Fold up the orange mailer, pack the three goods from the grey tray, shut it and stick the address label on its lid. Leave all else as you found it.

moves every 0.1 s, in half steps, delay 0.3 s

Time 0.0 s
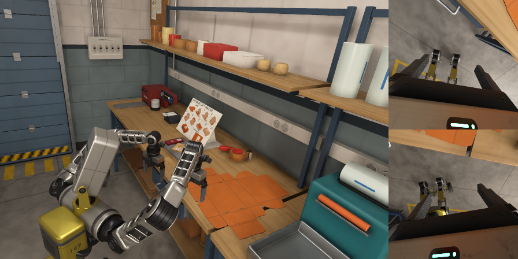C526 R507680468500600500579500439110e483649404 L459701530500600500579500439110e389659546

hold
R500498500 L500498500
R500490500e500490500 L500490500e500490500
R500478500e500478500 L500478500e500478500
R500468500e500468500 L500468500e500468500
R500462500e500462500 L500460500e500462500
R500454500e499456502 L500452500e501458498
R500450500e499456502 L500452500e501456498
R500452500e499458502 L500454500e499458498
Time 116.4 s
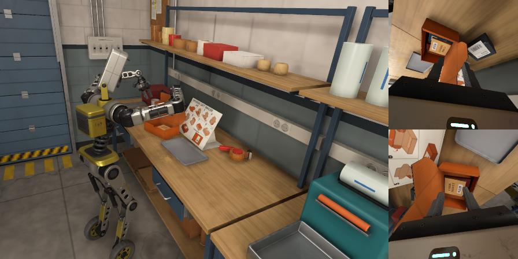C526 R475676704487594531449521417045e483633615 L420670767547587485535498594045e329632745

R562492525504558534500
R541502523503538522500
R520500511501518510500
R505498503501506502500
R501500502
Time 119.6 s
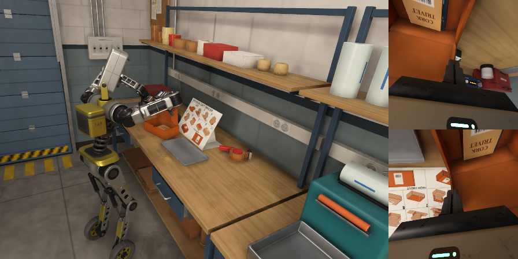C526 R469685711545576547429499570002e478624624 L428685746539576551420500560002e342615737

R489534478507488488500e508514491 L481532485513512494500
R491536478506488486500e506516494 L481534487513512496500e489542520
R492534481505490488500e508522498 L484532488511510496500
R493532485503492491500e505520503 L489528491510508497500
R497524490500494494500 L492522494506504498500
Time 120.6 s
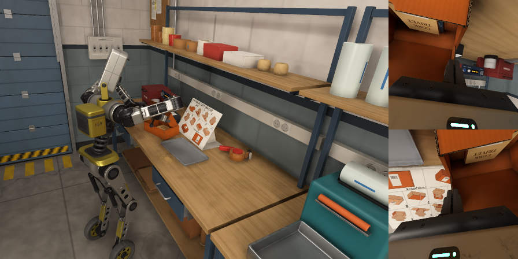C526 R464695703554554565422503563002e481631623 L421695740556554563427497568002e341626742

hold
L500504500495502504516
L494500495
L482486489499500502500
L464476486499500502500
L443472520500508506500
L429476553499520511500e355486490
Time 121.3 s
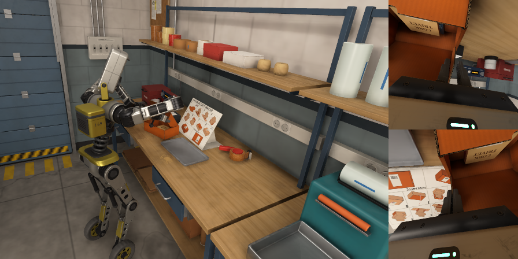C526 R464695703554554565422503562002e481631623 L419694739556556561428497569018e339625742

L446476556496530516500
L475472541498536520500
R502508499 L490468535498538520500
L492466534498538520538e451474469
L501462529498538520500e476474476
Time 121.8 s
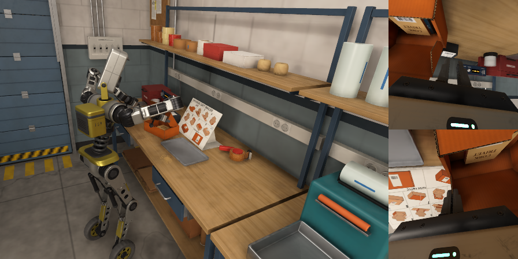C526 R464695703554554565422503563002e481631623 L406687747560562551441492580018e314622740

L515458521498538520500e500476487
L522456518500538519500e513490500
L524458518498540520500e519510513
L538452507497550526500e546520526
L560442496497564532500e589510531
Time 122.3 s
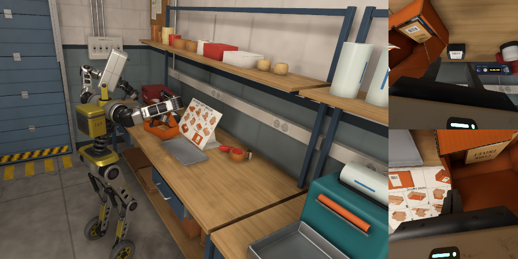C526 R464695703554554565422503562002e481631623 L406676755562573528474485596056e303615733

L577448478496572535500
L584460462494572535500
L585472451495568533500
L589486441497558526500
L589506435500540519500
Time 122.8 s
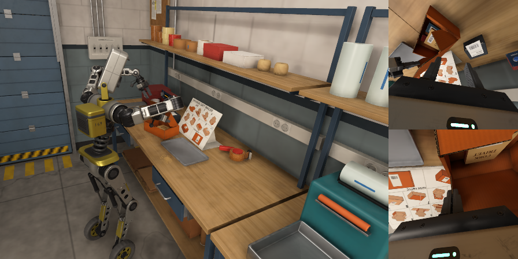C526 R464695703554554565422503563002e481631623 L423662752542591492538491592056e331616739

L588526433499518511500
L563538439501504502500
L511538448e494494500
L476532461
L473526475
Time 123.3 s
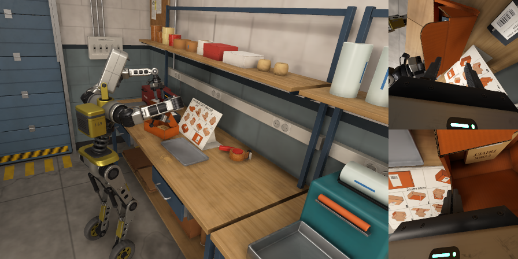C526 R464695703553554565422502562002e481631623 L445665734522595479566501575056e363619731

L482526482
L485526486503500497500
L488530489507502496500
L491532492508502493500
L493534498510500493500
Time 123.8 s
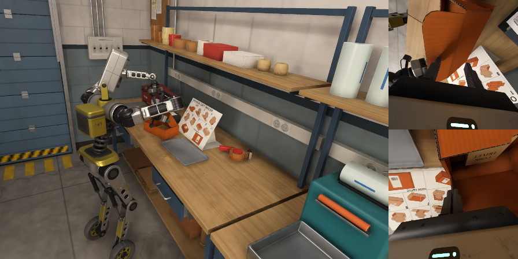C526 R464696703553555565422503562002e481632623 L441671727524595481565499576056e356617733

L497534503512500492500
L500532506512500492500
L503528510514500490500
L500516508512500490500
L497498503505500496500
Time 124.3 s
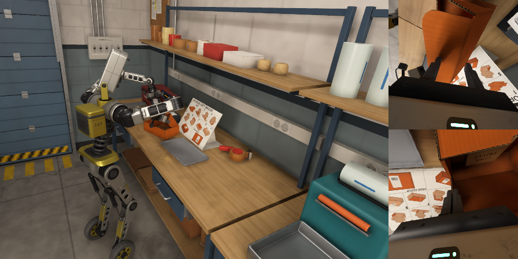C526 R464696703553555564422503562002e481632623 L440678725531594488565488575056e352616735

L496486501501500502500
L496480501499500502500
L497482503499500502500
L497490503
L499496502
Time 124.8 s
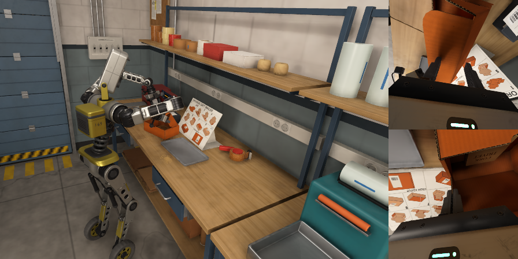C526 R464696703553556564422503562002e481632623 L440677725535593492565482574056e349615735

hold
hold
hold
hold
hold
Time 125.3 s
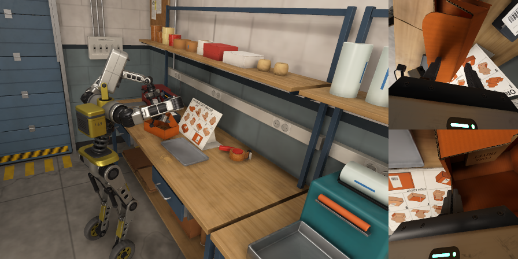C526 R464696703553556564422503562002e481632623 L439675726534594492565483574056e349615735

R499500498499500498516
R496496493
R489484478
R491474463499500502500
R533474452489500512500
R580480453482500522500e516476374
R604478478477498528500 Le503494495
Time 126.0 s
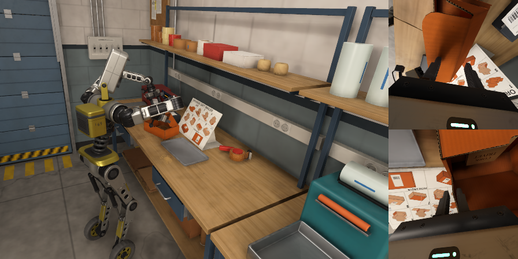C526 R463694701553556564422504562018e481631622 L439675726534594492565483574056e349615735

R601472515478496530540 L500502500
R576470558478498530540 L496506495501498498500
R545476591477498528540 L493514490503498497500
R507488611477496528530 L492516488505500496500
R479500615479496527500 L492514488505500496500
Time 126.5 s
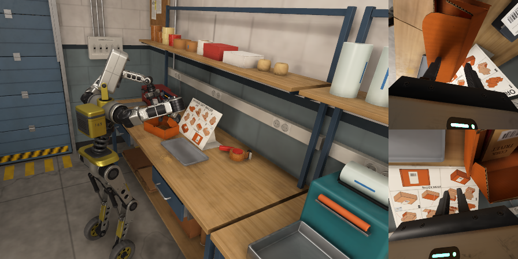C526 R483687694539574554421497561019e482625599 L439675726534594492565482574056e349614734

R456514610479498527500 L490512488505498496500
R441524602477498526500 L490514488505498494500
R437532586480496523500 L491514490505500496500
R440538571484498522500 L493510492503500497500
R443546559485500519500 L493510492503500497500
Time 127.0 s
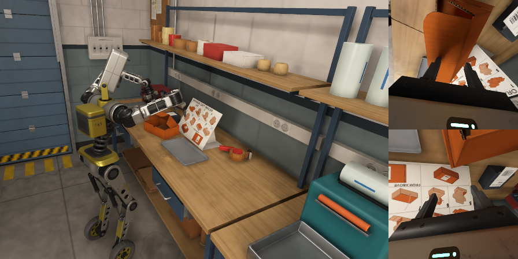C526 R485685722516591538421488561080e476626630 L437679723537593497563477574056e347612734

R440564558 L496506493
R441586554
R456604534500500500500
R472604517 L500504500
R487564506 L499518498504500499500
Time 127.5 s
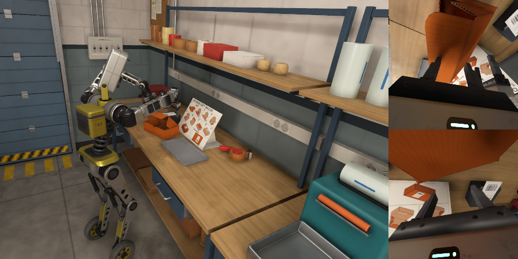C526 R468696742498597524423483561080e458640658 L435681721541591500562472574056e345611733

L499532498507500496500
L503538503506500494500
L507540508506500494497
L510540514510500493500
R500502500 L514536517512500490496e513518509
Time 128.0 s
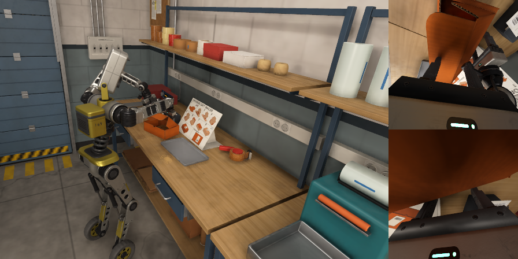C526 R461716747498597524423483561080e450652663 L435686720542591503562469572056e346611733

L516530518512500490500e510524512
L517524520512498490495e509522510
R498502501500500500500 L516518518510500491500e507518508
L513514515508500493500e505520509
L507520510508500493500e504526511
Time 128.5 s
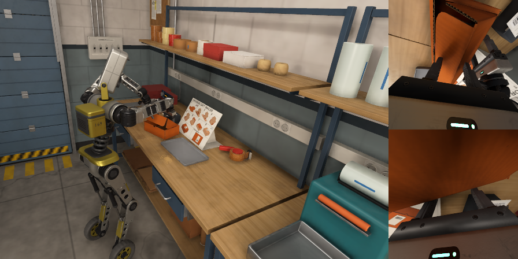C526 R461715747498597524423483561080e450651663 L437694723548587509560460570050e348614735

L501528504508500493500e503524510
L495532497508498493500
L492536494
L486530488490498507500e501522510
L482524482477500520523e497520509
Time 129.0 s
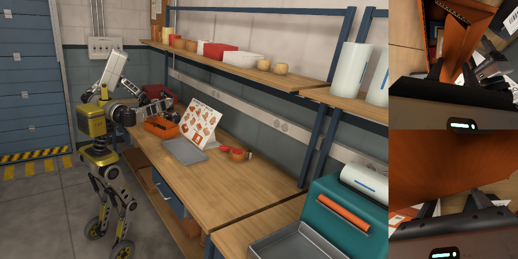C526 R461715747498597525423483561080e450652663 L439699724554582516556450566047e349620737

L482522482470500526500e502518506
L490518486472500523500
L492518488475500520500
L493520492480500517500
L496524493485500513500
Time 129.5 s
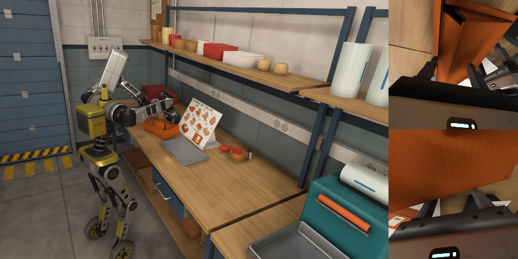C526 R461716747498597524423483561080e450652663 L435705721544590504561467572071e350625739

L497524497490500507500
L498516499
hold
hold
L500464519507508488460
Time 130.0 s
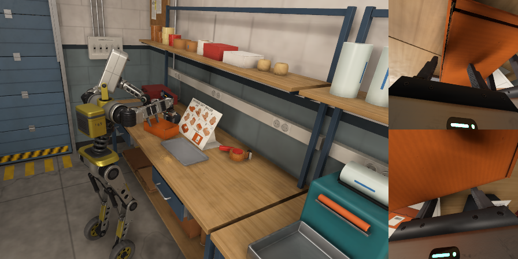C526 R461716747498597524423483561080e450652663 L434710719534594491564484575071e351631741

R501494498 L500428542513516475460
R503456489 L498422568515518468468
R492424467496492501500 L504430601520516463500
R484412442495462497500 L513442624523516458500e424520513
R473422425496430493460 L522450631523516453500
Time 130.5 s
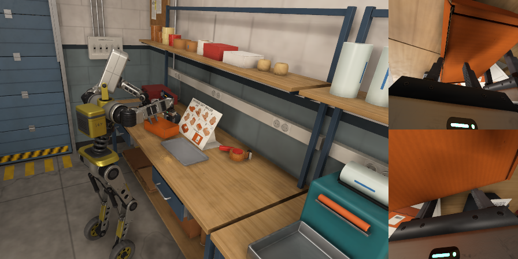C526 R463715748499597526424483562080e451651663 L433704721540591491567477570036e345629742

R522424416504422484460e575436412 L499482605518518463500
R522440409504414484460e567452410 L496486604517518466500
R525452404503412482471 L496496604517518466500
R526460402503412482500 L498506603517518466500
R527470398501414483500 L499522599517518468500
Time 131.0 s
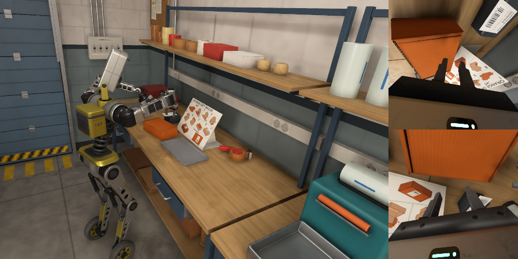C526 R466692731498597526403491524040e470632642 L433691751569572494564443551028e324640746

R529480397503416482500 L502534589517518468500
R525500404503418482500 L512552565517518468500
R523516418501426483500 L515560543516516470500
R515518447501452489500 L511546524511510480500
R507508475501478496500 L505522509506504492500
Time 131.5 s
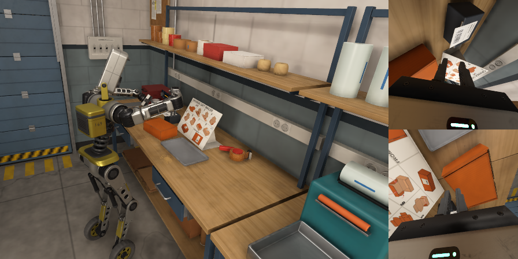C526 R472684706494597525411507454013e481630621 L433695775585551490551421534028e323658746

R500502492499492498500 L502506501
hold
R500502500 L502502499500500500500
hold
L500500500
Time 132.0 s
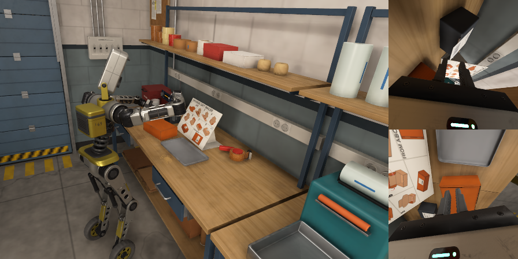C526 R475687694493597524436515425013e484633609 L435704781591539487541412524028e330671744

hold
hold
L518508497
L534514494
L542518493
L541518496
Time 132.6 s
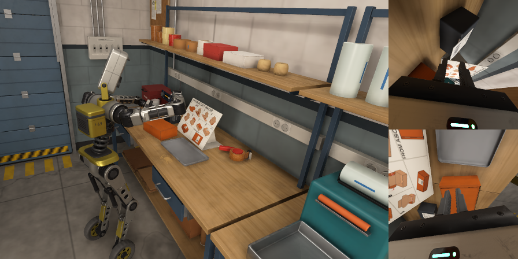C526 R475687694493597524436514424013e484633609 L436705781591539487541412524028e330671744

L540518494500502500500
L536516495
L524506497
L508498500500500500472
L501496502
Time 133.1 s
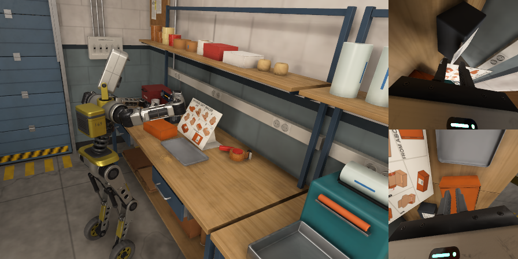C526 R475687694493597524436514425013e484633609 L448710779591539485541412523028e344674741

L500496500
hold
L498512499
L500506500
L502496501
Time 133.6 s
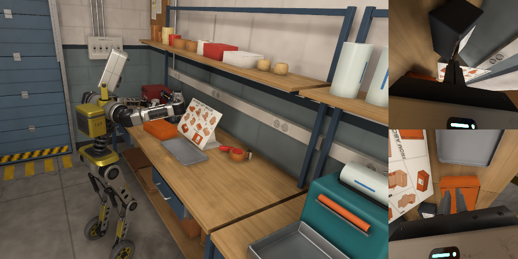C526 R475687694493597524436515425013e484633609 L449707780592537486540411523001e346674741

L502482501
L505466503
L510454505
L512448507
L513440509
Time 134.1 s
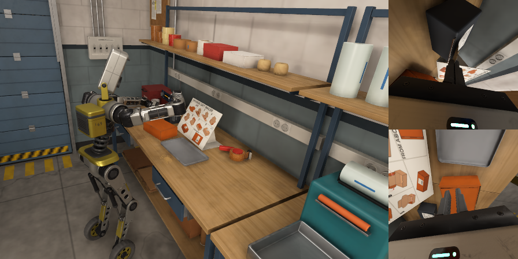C526 R475687694493597524436514424013e484633609 L449705780591538485541412523000e345672741

L514432504500498500500
L506438477500496500500e467462514
L495450449501494502500
L488466428501492502500
L489476416500492500500
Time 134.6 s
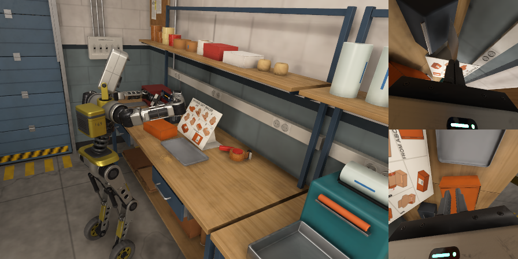C526 R475687694493597524436514425013e484633609 L453687779591539487541412524000e345662744

L489486409498494501500
L488490407498494501500
L488494420498494501500
L491496436498496501500
L495498443498496501500
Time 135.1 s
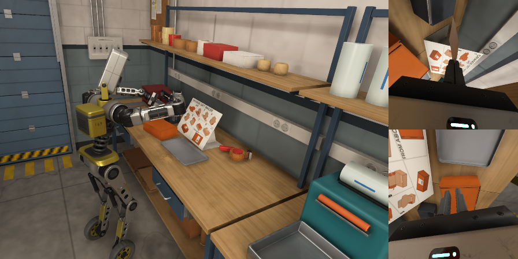C526 R475687694493597524436514424013e484633609 L450682760591540493540412526000e331654747

L496500440
L491500438498496501500e545378463
L488504439499494502500e546400459
L489508436501492502500e546424459
Re498494501 L489510424501492502500e545444463
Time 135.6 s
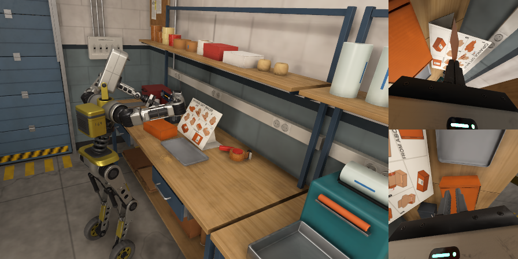C526 R475687694493597524436514424013e484633609 L448680742592539496539413529000e331630744

L488520420499492502500e544466472
L488532426499492502500e541492485
L492532446499494502500e532510496
L496520472e516512504
L499506490e503506503
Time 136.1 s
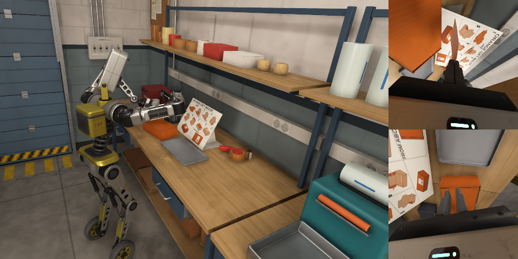C526 R475687694493597524436514425013e484632609 L444685720591541503538413533000e346611733

L499502496e501506502
Le499504502
hold
hold
hold
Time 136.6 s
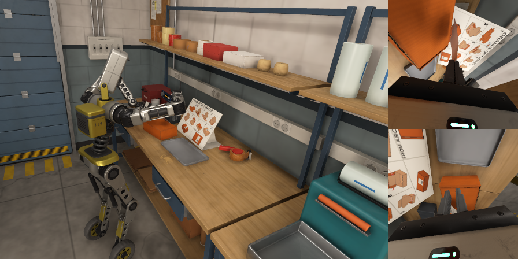C526 R475687694493597524436514424013e484632609 L443688716591541504538414533000e348612734

L499516498e501520510
L496532495e500542521
L494540495e497552526
L492540494e497552524
L489544491e495556525
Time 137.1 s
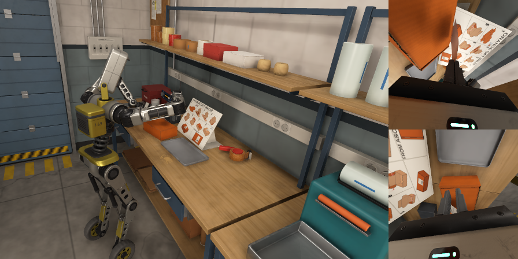C526 R475687694493597524436514425013e484632609 L443690716591542504538414533000e348614735

L488544489e496560520
L491540492e489556520
L494530494500500500512e491548513
L495512497e486526510
L491494499e481510506
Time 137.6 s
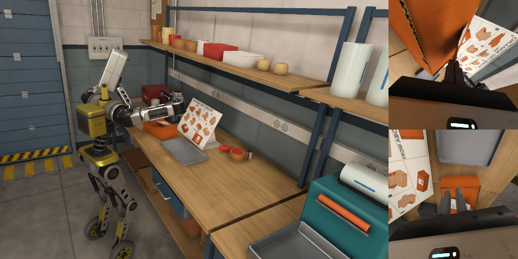C526 R475687694493597524436514425013e484632609 L440702714591542504538414533000e347629741

L477482499e464502507
L464476499e448502508
L458474498e443502505
R497498505498500501500 L456472501500500500528e444492501
R479494534496504501500 L462450520
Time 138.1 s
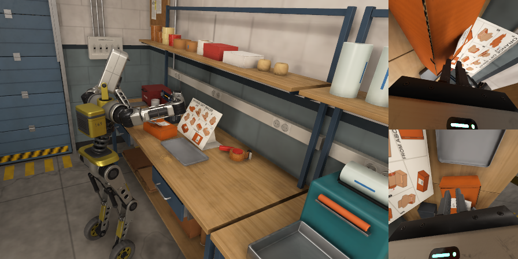C526 R475687694493597524436514424013e484632609 L435701713591541504538414533012e338635745

R457492564492508502500 L468430545
R445508580490510503500 L463438570
R446526582490510503500 L454458587
R447540581490510503500e457510597 L450476597
R450542574490508503500 L451488592
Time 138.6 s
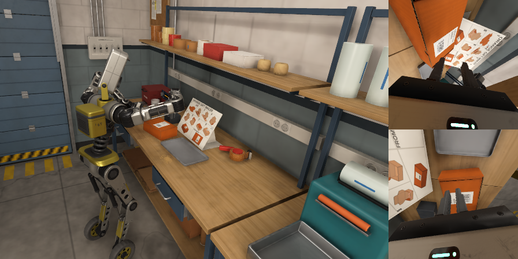C526 R469686703493598520433510426013e482631618 L426688720591541504538414533040e323629743

R465536550494506502500 L464496567
R483528526498504501500 L479500540
R494522514498504501500 L487500527
R493522512 L489498524499500498500
R490520516498502501500 L488500529
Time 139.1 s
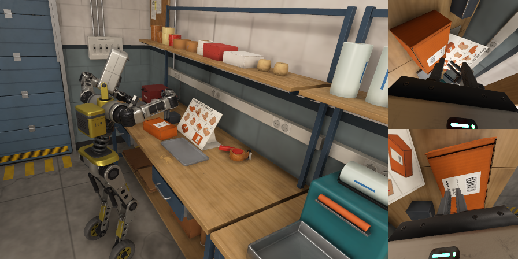C526 R457696722491599513427503431013e471635643 L414684742591541504538414533040e299630738

R490520516498502501500 L487502527
R490522514498502501500 L485500526
R495516510498502501500 L477500541501498502500e477520492
R497506505 L464502566e465544490
L464506566
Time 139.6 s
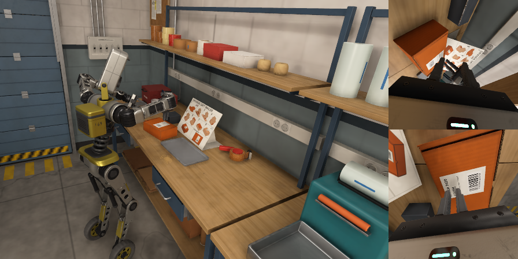C526 R454702726491599510426500433013e467639649 L410684749591541504537413533040e295633737

L478504538
L495500512
hold
L501500502
hold
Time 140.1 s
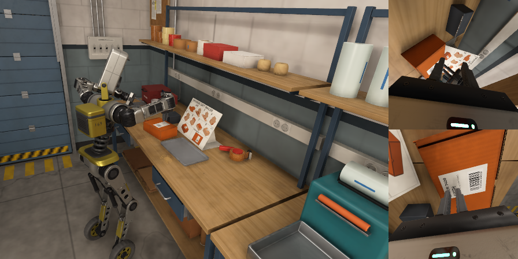C526 R454703726491599510426500433013e466639650 L404684761591541504538414534040e289641735

hold
R500504500
R500518500
R500532500
R500534500
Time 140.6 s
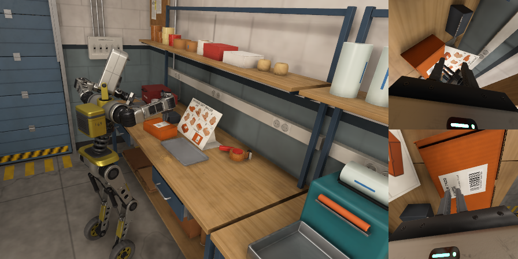C526 R454703726491599510426500433013e466640649 L404684761591541505538414534040e289641735

R500528500
R500520500
hold
R498494499
R494476494
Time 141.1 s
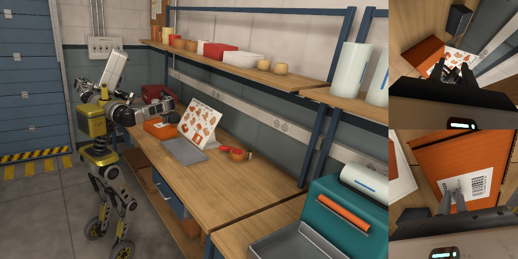C526 R454709726491599510425500433013e467643650 L404684761591541505538414533040e289641735

R475476479
R459492462
R470516471
R491530490
R498528499
